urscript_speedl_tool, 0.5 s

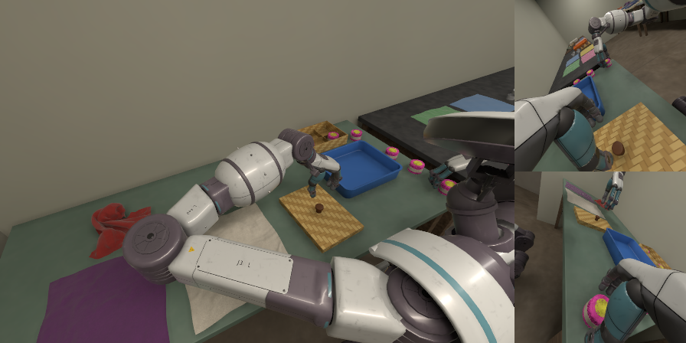R 745 731 724, 0 100 1, -98 0 17, 83, tips 21 6 153, 30 110 155, 6 110 155. L 201 631 628, 0 100 0, -89 0 -46, 62, tips 21 -17 153, 30 -99 155, 6 -99 155. Base. Camera 773, -4 65 76, 100 5 0

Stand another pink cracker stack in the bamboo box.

speedl(in_tool([0.000, 0.000, 0.000, 0.00, 0.00, 0.00]), a=5) # right
rq_move(114) # right
set_thumb([0.000, 0.020, 0.000]) # right
set_index([0.000, -0.018, 0.000]) # right
set_middle([0.000, -0.017, 0.000]) # right
speedl(in_tool([0.000, 0.000, 0.000, 0.00, 0.00, 0.00]), a=5) # left
rq_move(122) # left
set_thumb([0.000, 0.000, 0.000]) # left
set_index([0.000, 0.000, 0.000]) # left
set_middle([0.000, 0.000, 0.000]) # left
set_base([0.000, 0.000, 0.000])
